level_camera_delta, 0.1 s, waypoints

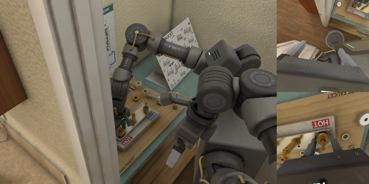R -94 1043 818, 0 100 0, -60 0 -80, 46. L 109 575 400, -21 98 2, 55 10 83, 110. Base. Camera 1129, 0 69 72, 100 0 0

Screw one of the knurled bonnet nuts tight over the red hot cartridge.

R500500500499418500500 L501500500500500499500 B500500500
